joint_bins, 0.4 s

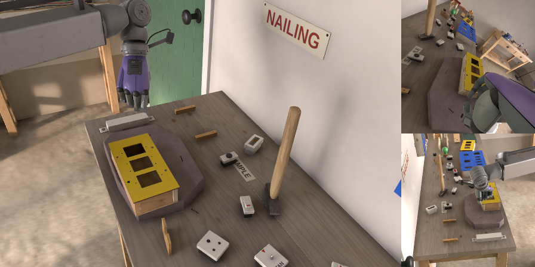R joints -17 90 263 -24 -109 127, 743 134 131, 6 10 -99, -40 -91 -12, 0, tips 18 36 104, 19 60 104, 6 36 87, -9 31 78, -18 32 70. Torso joints 663. Base. Camera 543 -547 601, 37 69 -62, 89 -45 3

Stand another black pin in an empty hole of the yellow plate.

128 119 133 141 129 155 0 128 128 128 128 128 128 128 128 128 128 128 128 128 128 128 128 128 128 128
